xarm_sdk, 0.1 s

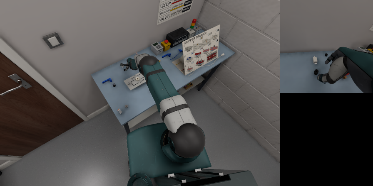R 785 159 57, 16 38 -91, 95 -30 4, 27, tips 15 17 125, 15 75 125, 6 44 74. Base. Camera 5 163 957, 48 -8 -87, -15 -99 0
arm.set_servo_cartesian([784.8, 158.8, 56.7, 177.3, -24.3, 73.6])
arm.set_gripper_position(239)
arm.move_thumb(15.1, 17.5, 124.5)
arm.move_index(15.0, 75.4, 125.0)
arm.move_middle(6.2, 43.5, 74.1)
base.move(0.0, 0.0, 0.0)

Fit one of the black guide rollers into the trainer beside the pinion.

arm.set_servo_cartesian([777.5, 156.4, 53.5, 176.9, -30.9, 68.2])
arm.set_gripper_position(243)
arm.move_thumb(15.3, 17.6, 124.5)
arm.move_index(15.5, 75.7, 124.8)
arm.move_middle(6.2, 43.5, 74.2)
